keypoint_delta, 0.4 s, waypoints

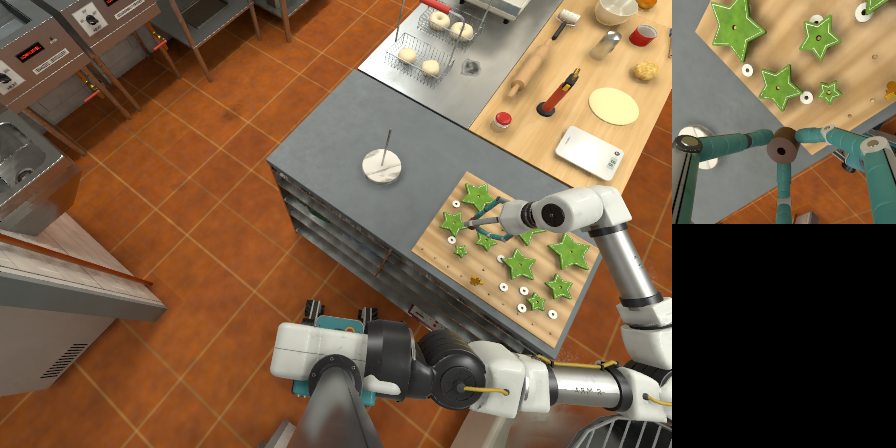R 397 821 321, -18 94 28, -39 19 -90, 27, tips 0 -19 199, 17 10 199, -18 10 199. Base. Camera 1026, -1 93 36, 100 1 0

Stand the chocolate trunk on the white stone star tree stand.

R407442627494503485505497512t500506499i492497498m509494497 B500500500
